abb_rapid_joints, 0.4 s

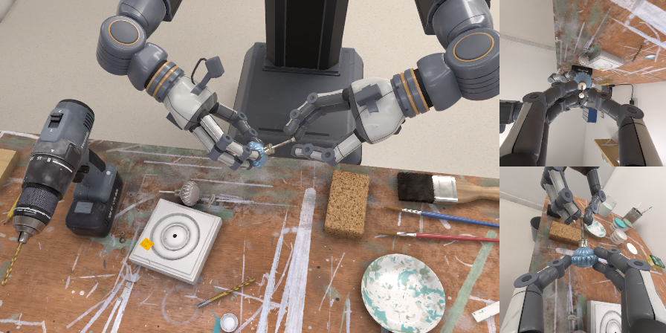R joints 6 89 174 61 -75 -26, 725 -35 127, 34 82 -47, 87 -9 48, 30, tips 0 -24 145, 12 24 146, -12 22 146. L joints 7 93 206 59 -87 -170, 717 37 154, 18 -84 -51, 97 25 -7, 14, tips 0 16 145, 12 -15 146, -12 -15 146. Torso joints 519. Camera 1081 48 660, -52 -13 -85, -15 99 -6
T_ROB_R: MoveAbsJ [6.2,89.3,173.9,61.5,-75.0,-25.6], vmax, fine, tool0;
T_ROB_R: g_MoveTo 30.0;
T_ROB_R: Set_thumb [0.0,-24.3,144.9];
T_ROB_R: Set_index [11.5,23.7,146.0];
T_ROB_R: Set_middle [-11.5,21.7,145.6];
T_ROB_L: MoveAbsJ [6.7,92.7,205.9,59.3,-86.5,-170.2], vmax, fine, tool0;
T_ROB_L: g_MoveTo 14.1;
T_ROB_L: Set_thumb [0.0,15.8,145.1];
T_ROB_L: Set_index [11.5,-15.4,146.3];
T_ROB_L: Set_middle [-11.5,-15.4,146.2];
Set_torso [519.5];

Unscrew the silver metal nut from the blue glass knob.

T_ROB_R: g_MoveTo 15.3;
T_ROB_R: Set_thumb [0.0,5.9,131.2];
T_ROB_R: Set_index [11.5,0.9,137.8];
T_ROB_R: Set_middle [-11.5,-3.7,134.0];
T_ROB_L: MoveAbsJ [6.9,92.4,201.0,60.0,-85.8,-170.2], vmax, fine, tool0;
T_ROB_L: g_MoveTo 13.0;
T_ROB_L: Set_thumb [0.0,14.5,145.5];
T_ROB_L: Set_index [11.5,-12.6,147.0];
T_ROB_L: Set_middle [-11.5,-13.1,146.9];
